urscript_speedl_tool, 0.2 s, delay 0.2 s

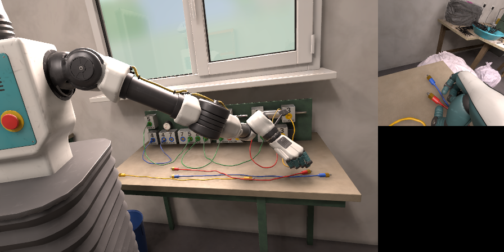R 359 442 745, 37 92 15, 40 0 -92, 15, tips 17 26 107, 17 68 108, 7 44 74, -10 40 66, -21 39 59. Base. Camera 478, -4 29 96, 99 14 0

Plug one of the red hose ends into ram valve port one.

speedl(in_tool([-0.010, 0.020, 0.071, 0.03, -0.02, -0.05]), a=5)
rq_move(216)
set_thumb([0.000, 0.000, 0.000])
set_index([0.000, 0.000, 0.000])
set_middle([0.000, 0.000, 0.000])
set_ring([0.000, 0.000, 0.000])
set_little([0.000, 0.000, 0.000])
set_base([0.000, 0.000, 0.00])
